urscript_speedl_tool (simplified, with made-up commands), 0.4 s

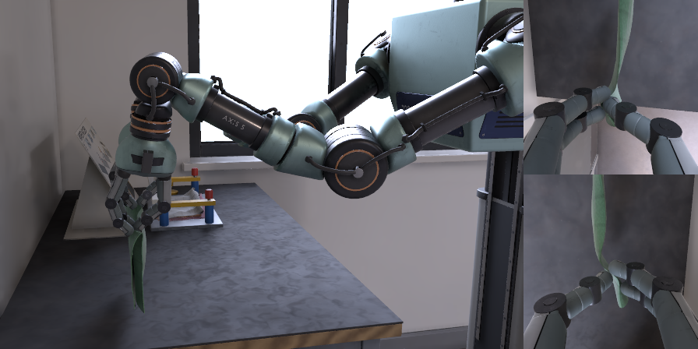R -232 248 999, -11 98 -18, -96 -15 -23, 1, tips 0 -7 145, 12 6 147, -12 18 144. L -194 247 833, -18 98 11, 96 15 23, 0, tips 0 1 143, 12 -8 146, -12 -13 145. Base. Camera 426, 0 19 98, 100 -1 0

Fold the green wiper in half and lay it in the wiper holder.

right: speedl(in_tool([0.024, 0.037, -0.097, -0.15, 0.05, -0.05]), a=5)
right: rq_move(254)
right: set_thumb([0.000, 0.000, 0.000])
right: set_index([0.000, 0.000, 0.000])
right: set_middle([0.000, 0.000, 0.000])
left: speedl(in_tool([0.005, -0.033, -0.099, 0.14, 0.04, -0.02]), a=5)
left: rq_move(255)
left: set_thumb([0.000, 0.000, 0.000])
left: set_index([0.000, 0.000, 0.000])
left: set_middle([0.000, 0.000, 0.000])
set_base([0.000, 0.000, 0.000])
